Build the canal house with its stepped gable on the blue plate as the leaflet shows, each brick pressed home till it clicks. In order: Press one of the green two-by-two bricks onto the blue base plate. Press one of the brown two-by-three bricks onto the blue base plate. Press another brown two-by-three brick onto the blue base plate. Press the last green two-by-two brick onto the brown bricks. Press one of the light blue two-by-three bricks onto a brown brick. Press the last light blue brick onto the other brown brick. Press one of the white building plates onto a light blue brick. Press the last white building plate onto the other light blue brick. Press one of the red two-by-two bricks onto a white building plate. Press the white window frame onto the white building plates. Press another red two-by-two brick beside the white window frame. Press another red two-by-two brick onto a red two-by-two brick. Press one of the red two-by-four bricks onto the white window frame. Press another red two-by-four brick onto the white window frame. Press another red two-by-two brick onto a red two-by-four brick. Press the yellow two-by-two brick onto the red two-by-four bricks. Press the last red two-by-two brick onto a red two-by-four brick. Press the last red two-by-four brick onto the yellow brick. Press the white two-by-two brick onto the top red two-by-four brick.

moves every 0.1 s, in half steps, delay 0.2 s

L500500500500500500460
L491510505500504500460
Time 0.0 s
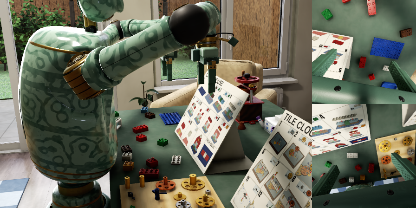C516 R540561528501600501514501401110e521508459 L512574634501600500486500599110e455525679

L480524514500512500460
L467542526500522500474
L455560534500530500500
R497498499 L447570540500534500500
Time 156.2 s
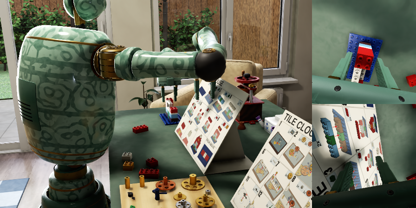C516 R545583576500600500401500484049e539540505 L515612679500600499599501517048e443566685

R498502462502532499500 L459470509
R498502460500536500500 L436482516
R499502458500536500500 L416488521e427506549
R498502456500536500500 L406494523
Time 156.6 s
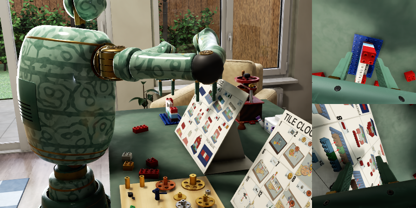C516 R545584569500600501400500505049e535540498 L509604681500600500599500517048e436564692

R498502456500536500500 L402498525
R498504456500538500500 L399500526
R499504458502538499500 L399500526
R501504457501536497500 L400500525
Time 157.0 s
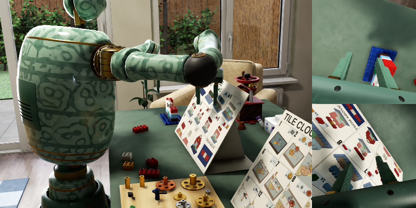C516 R545585560500600501405500532049e529540489 L488603687501600500599499517048e416565703

R499502458499536498500 L402500525e403498516
R499502458500538500500 L401498527e399496511
R498504456500536500500 L400500525e399490504
R500504455500536500500 L404500524e401486499
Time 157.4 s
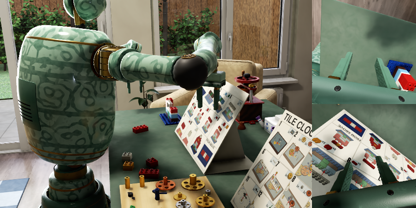C516 R545586551502600502418500558049e521539481 L467603693501600500599499517048e394564707

R500502455499536498500 L411498524
R501502457499536498500 L430500518
R501502457500536500500 L449500513
R500504455500538500500 L473500508
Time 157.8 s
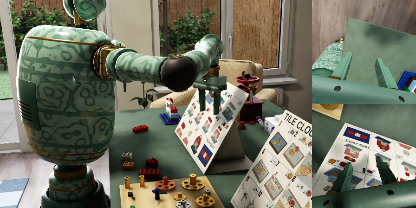C516 R544586541503600502438500578049e512538474 L447603698501600501599499517048e374560706

R498502456499538498500e461502476 L490500502
R499502458499536498500e465506481 L498498501
R501502457499536498500e466504483
R500502455499536498500e463502482
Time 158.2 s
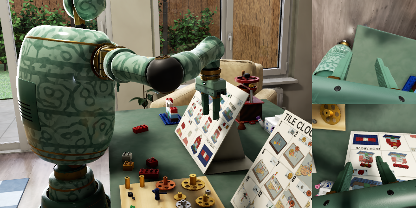C516 R544587531504600502463500593049e504539469 L442603700500600500599500517048e371559706

R500500455499536498500
R500500455499538498500
R500500455500538500500
R499500458500536500500
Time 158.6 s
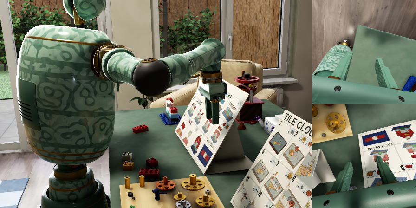C516 R544588522505600501490500600049e495539465 L442603700500600500599500517048e371558705

R498500456499536498500
R500500455499536498500e472506494
R500500455497538499500e474508493
R501500457497536499500e474506493
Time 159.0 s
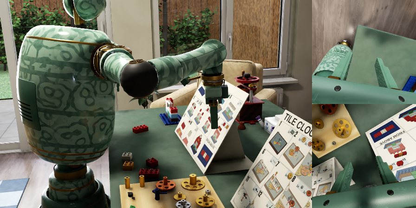C516 R544588512506600499518499598049e488539463 L442603700500600500599500517048e371559706

R499500460499534498500
R499500475500522500500
hold
hold
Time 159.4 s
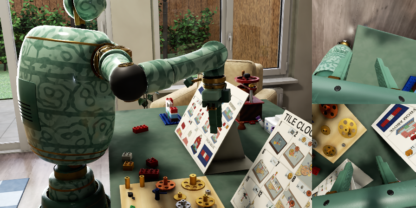C516 R544588503506600498544499590049e483540462 L442603700500600500599500517048e371559706

hold
R497498499
L499500498
R500500500
